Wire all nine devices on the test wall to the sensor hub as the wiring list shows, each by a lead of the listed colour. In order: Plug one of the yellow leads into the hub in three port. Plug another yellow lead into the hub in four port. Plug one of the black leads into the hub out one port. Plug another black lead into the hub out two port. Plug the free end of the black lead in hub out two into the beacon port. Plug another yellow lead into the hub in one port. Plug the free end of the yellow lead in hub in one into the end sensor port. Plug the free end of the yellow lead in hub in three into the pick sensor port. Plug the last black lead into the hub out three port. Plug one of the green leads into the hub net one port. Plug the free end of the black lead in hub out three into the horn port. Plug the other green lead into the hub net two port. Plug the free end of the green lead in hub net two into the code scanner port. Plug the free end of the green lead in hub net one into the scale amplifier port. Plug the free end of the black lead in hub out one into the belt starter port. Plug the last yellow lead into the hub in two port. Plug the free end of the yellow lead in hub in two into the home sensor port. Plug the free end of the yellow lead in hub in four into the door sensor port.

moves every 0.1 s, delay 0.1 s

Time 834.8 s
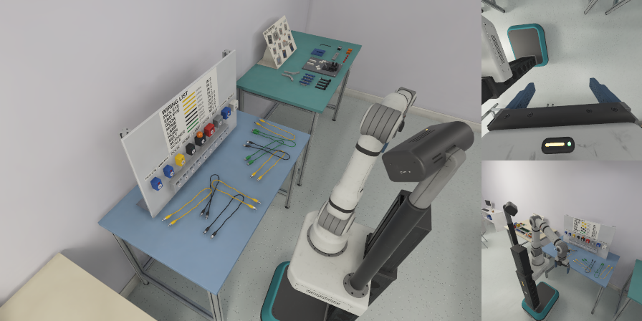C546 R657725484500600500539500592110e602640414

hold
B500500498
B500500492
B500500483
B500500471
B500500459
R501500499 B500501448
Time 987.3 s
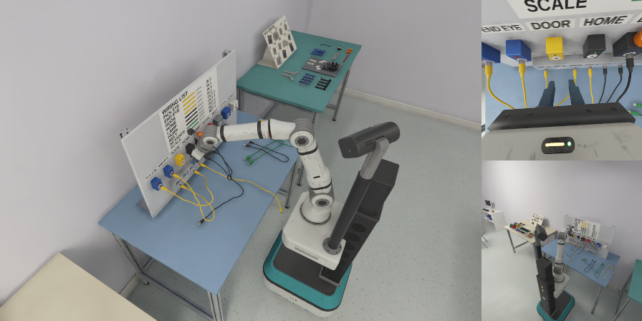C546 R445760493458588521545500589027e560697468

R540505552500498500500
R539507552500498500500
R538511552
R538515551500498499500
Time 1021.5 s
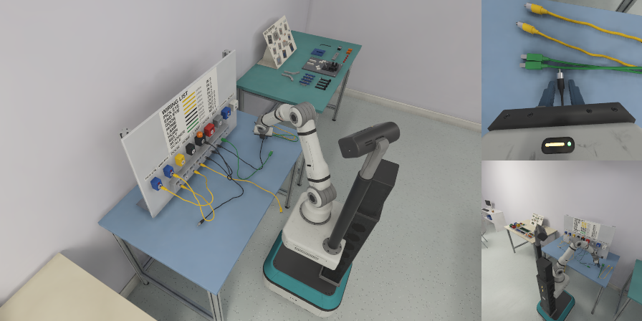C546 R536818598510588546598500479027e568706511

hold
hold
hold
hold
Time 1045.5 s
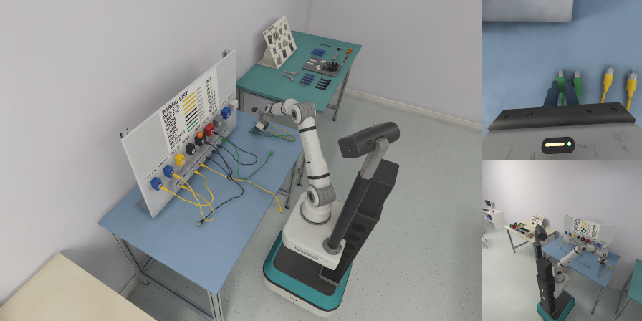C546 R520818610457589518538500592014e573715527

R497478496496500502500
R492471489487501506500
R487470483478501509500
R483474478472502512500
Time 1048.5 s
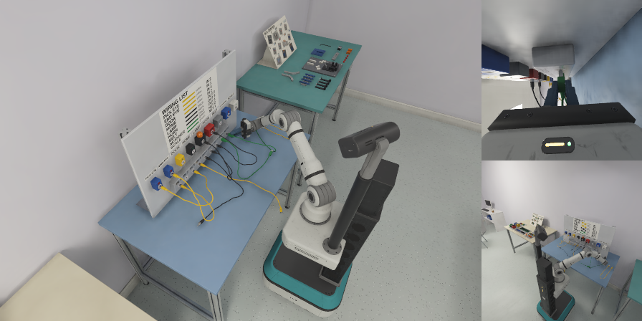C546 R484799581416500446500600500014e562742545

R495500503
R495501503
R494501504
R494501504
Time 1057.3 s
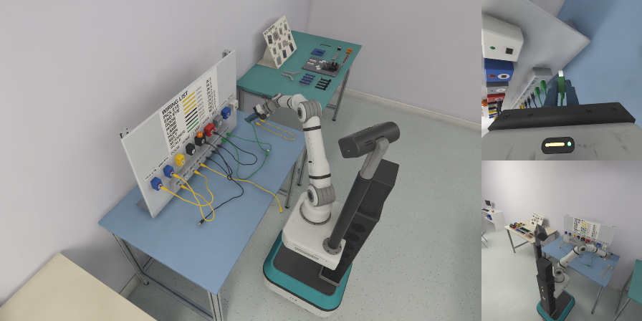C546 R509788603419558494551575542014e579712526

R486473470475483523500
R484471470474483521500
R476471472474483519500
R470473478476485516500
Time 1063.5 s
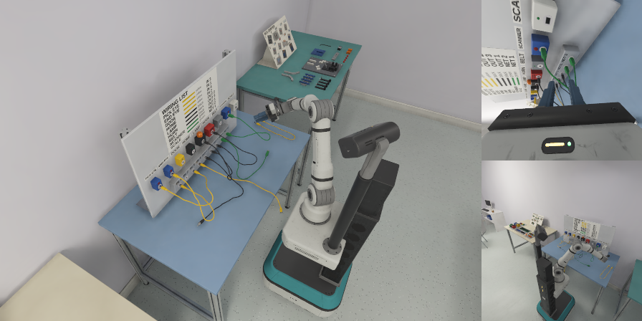C546 R522772584409541493538588527027e589702512

R539506480512523475500
R533507477510523475500
R525507472508522475500
R514507472505519477500
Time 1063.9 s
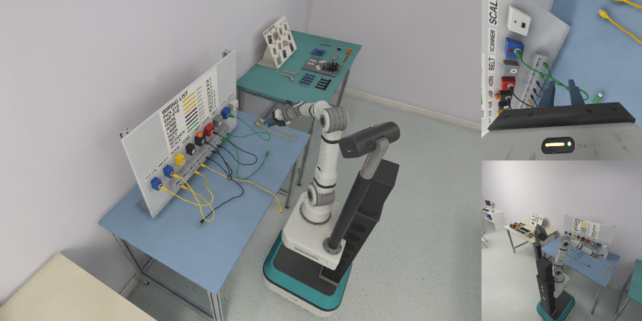C546 R538775574435570531576562520027e595690476

R503505476503516482500
R497506483502513486500
R494506486501510488500
R495507488501509490500
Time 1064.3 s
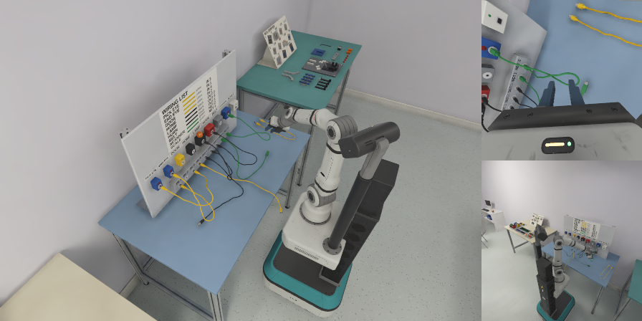C546 R538777566458580544590543506027e598689464

R496510489500509490500
R498513490500509490500
R499517493499509490500
R502523495499510488500
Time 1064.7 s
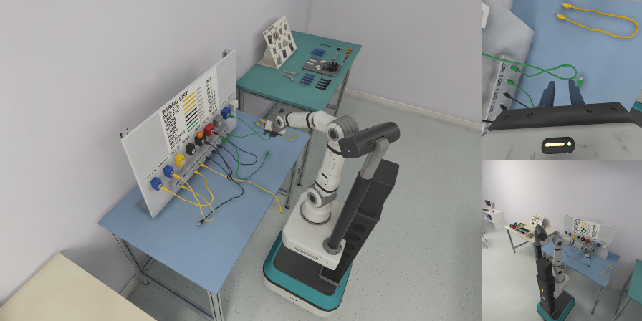C546 R537781562473583548594533497027e598689464

R504529498498513486500
R505537500498515484500
R506546501497516483500
R505546500497514485500
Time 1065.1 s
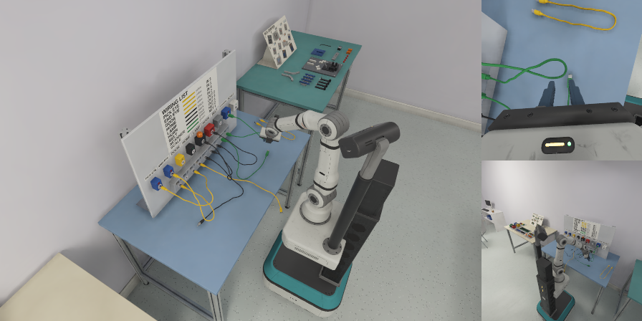C546 R538794561498587548597513479027e591690472

R504538499497510490500
R502524499499505495500
R501511499
R500503500
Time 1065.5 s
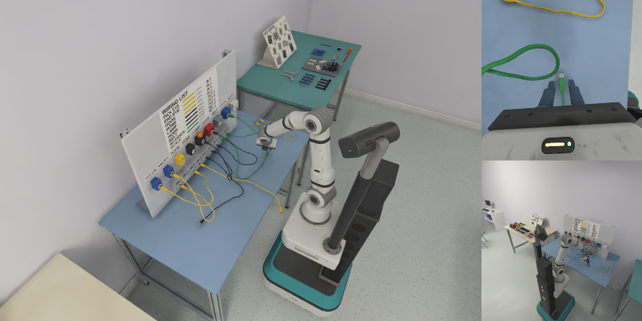C546 R540808561515588545595500468027e579693484

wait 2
R500500500
hold
R500501500
R500509500499501500500
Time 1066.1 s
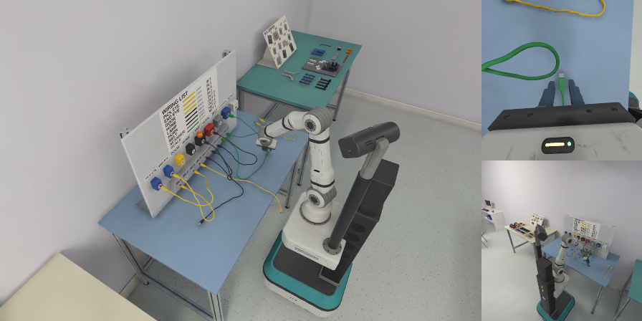C546 R540808561515588545595500468027e578693484

R500518501
R500521501
R500518501500501500500
R500514500
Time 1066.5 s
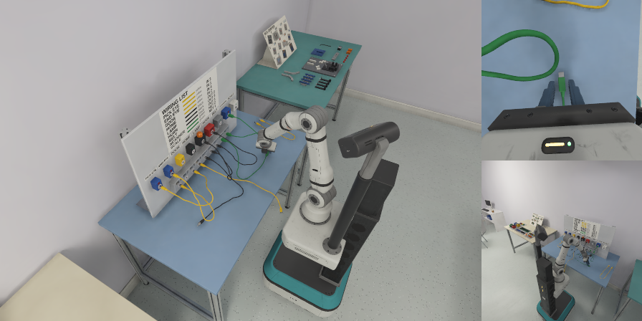C546 R540814561516588544594500467027e575695488

R500511500
R500506500
R500502500
R500500500
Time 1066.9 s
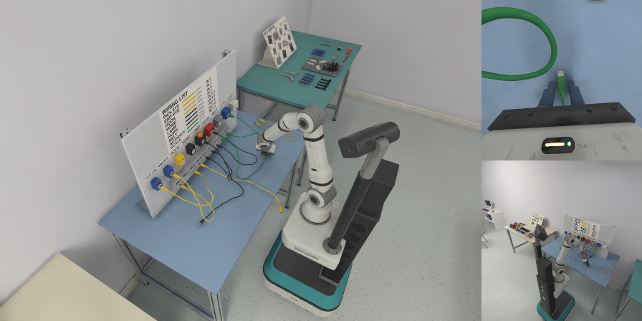C546 R540818561516588544594500466027e573696490

hold
hold
R500500500500500500473
hold
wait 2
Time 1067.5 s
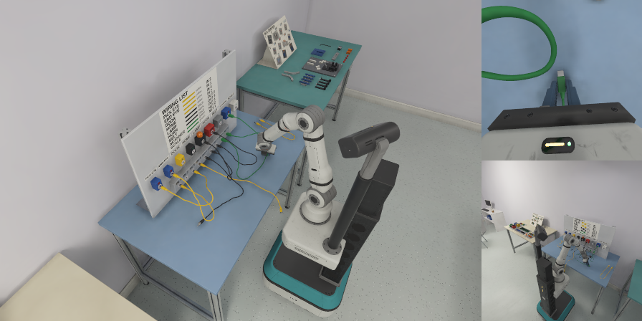C546 R540818561516588544594500466015e573696491

hold
hold
R500494500
R500483500500499500500
R500467500500495500500
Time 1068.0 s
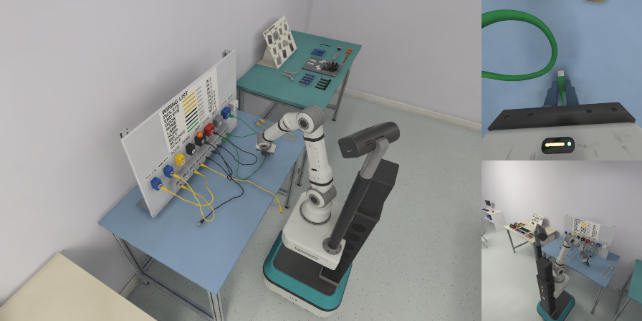C546 R539816561516588544594500466014e574695489

R500452500500489500500
R498443500500482500500
R497440500500477500500
R496443501500474499500
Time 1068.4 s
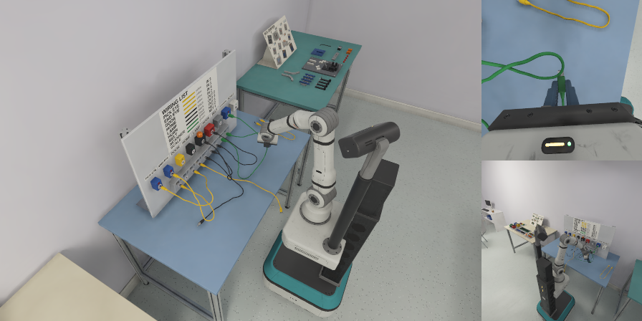C546 R539795561506588547599500488014e587690476

R495447504500474499500
R491453510500474500500
R486460517500474500500
R481469526500473500500
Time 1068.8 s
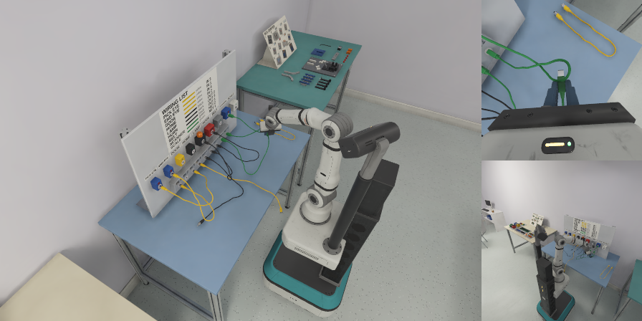C546 R536777564491588546598500519014e594689469

R476478533500472500500
R472487539500471500500
R469493543501471500500
R467496547501470500500
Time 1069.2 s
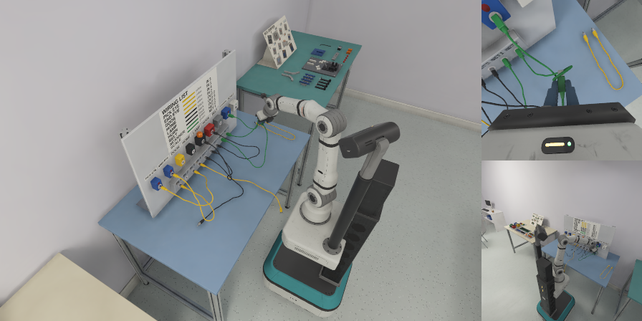C546 R525769579473589538581500558014e588691481

R464497550501470500500
R461498549501473500500
R459500545500477501500
R463500536500484501500
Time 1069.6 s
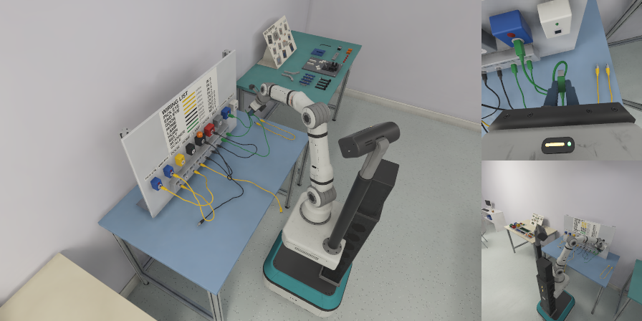C546 R512768596462589527557500582014e579697497

R470501526
R479500514
R489500506501500500500
hold
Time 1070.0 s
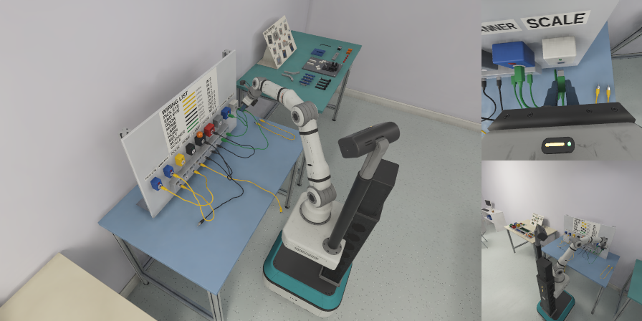C546 R501769606459589523549500587014e571705511

hold
hold
hold
hold
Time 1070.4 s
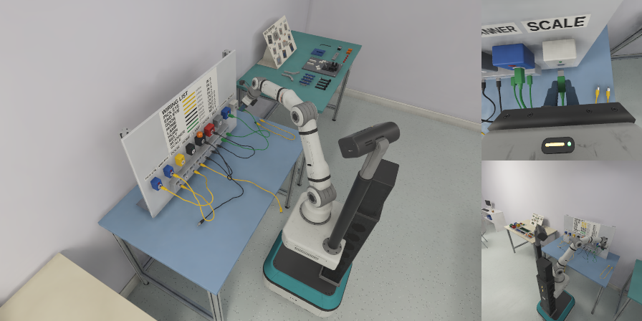C546 R501769606459588523549500587014e570706512

hold
hold
R500500501
R498499502
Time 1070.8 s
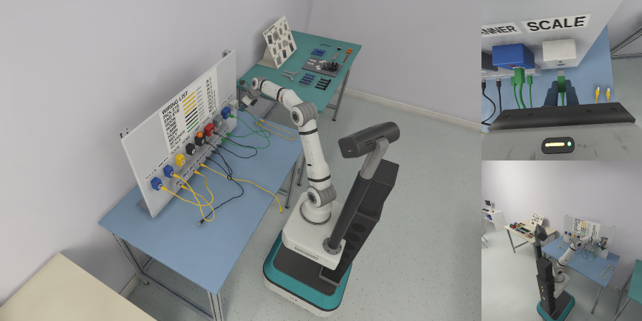C546 R501769606459588523549500587014e570705512

R496499503
R495500503
R495500503
R495499503
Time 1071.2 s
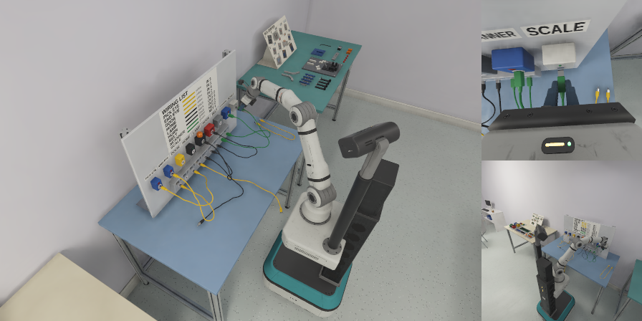C546 R499769607459588523549500587014e569706513

R495499503
R495500503
R494500503
R494499503
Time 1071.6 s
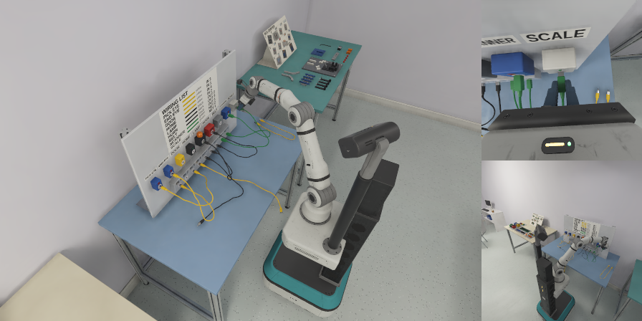C546 R497769608460589523549500587014e568708514

R494499503
R493499504
R492499505
R491499505
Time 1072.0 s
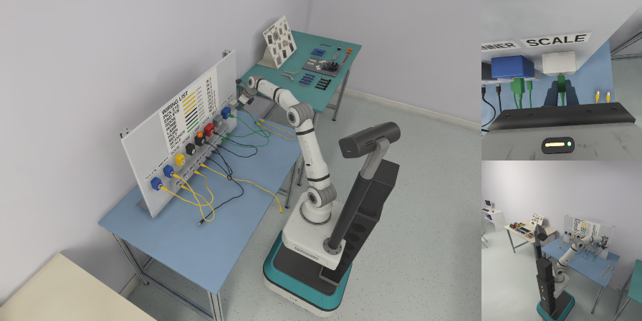C546 R496769609460589522549500587014e566710516

R491499505
R499500500500500500500
R499500500501500501500
hold
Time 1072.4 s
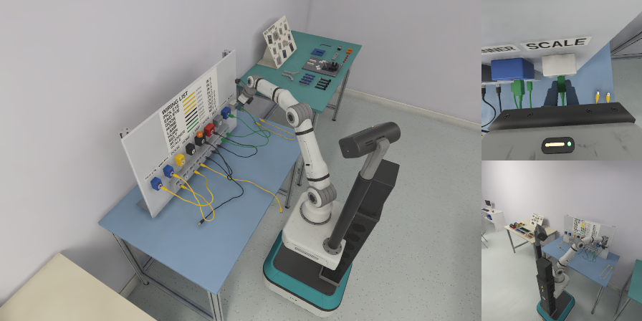C546 R495769609461589522549500587014e566710517

hold
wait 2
R500499500501500501500
R501498499
hold
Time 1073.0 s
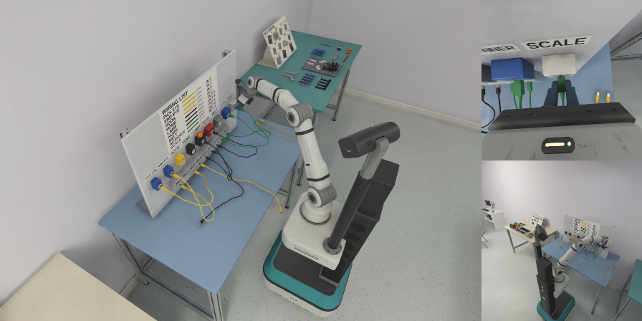C546 R495769609460589523549499587014e566709516

hold
R501498499500500501514
R501498499500500501504
hold
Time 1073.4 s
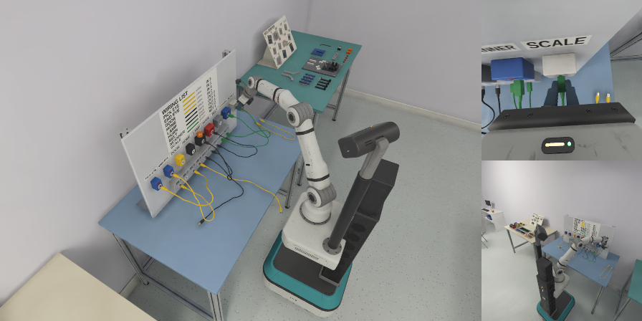C546 R495769609459588523549499587017e567709515

hold
R501499499
R505490495
R508480488
